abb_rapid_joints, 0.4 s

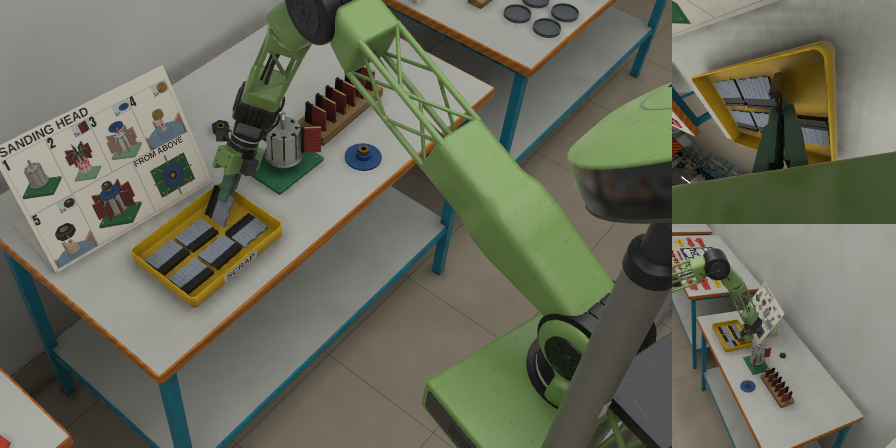R joints -7 64 91 49 41 129, 897 219 52, -14 48 -87, 24 -83 -50, 5. Torso joints 816. Base. Camera -320 775 1506, 53 -38 -76, -56 -83 3
MoveAbsJ [-6.7,63.8,91.2,48.6,41.3,129.1], vmax, fine, tool0;
g_MoveTo 4.6;
Set_torso [815.7];
Set_base [0.0,0.0,0.0];

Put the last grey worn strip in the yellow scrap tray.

MoveAbsJ [-6.7,63.9,91.1,48.5,41.5,129.1], vmax, fine, tool0;
g_MoveTo 18.6;
Set_base [0.1,-0.2,0.0];
